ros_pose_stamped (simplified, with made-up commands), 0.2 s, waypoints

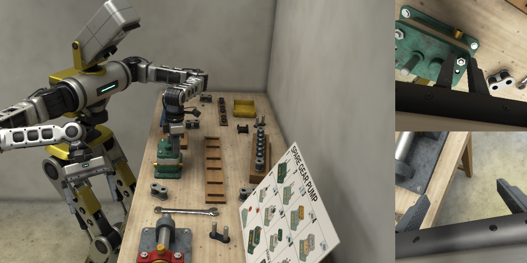R 415 -409 134, 52 -27 -81, -46 -89 0, 110. L 416 3 106, 0 0 -100, 68 -73 0, 22. Base. Camera 1094 -1014 826, -44 77 -47, 86 51 2
right_pose: {position: {x: 0.4147, y: -0.4094, z: 0.1336}, orientation: {x: 0.924, y: -0.225, z: 0.301, w: 0.076}}
right_gripper: {position: 0.1098}
left_pose: {position: {x: 0.4161, y: 0.0032, z: 0.1061}, orientation: {x: -0.931, y: -0.364, z: -0.002, w: 0.002}}
left_gripper: {position: 0.0218}
base: {forward: 0.0000, left: 0.0000, turn_left: 0.000}

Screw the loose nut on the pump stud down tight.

right_pose: {position: {x: 0.4146, y: -0.4094, z: 0.1335}, orientation: {x: 0.924, y: -0.225, z: 0.301, w: 0.075}}
right_gripper: {position: 0.1100}
left_pose: {position: {x: 0.4160, y: 0.0034, z: 0.1061}, orientation: {x: -0.890, y: -0.456, z: -0.001, w: 0.001}}
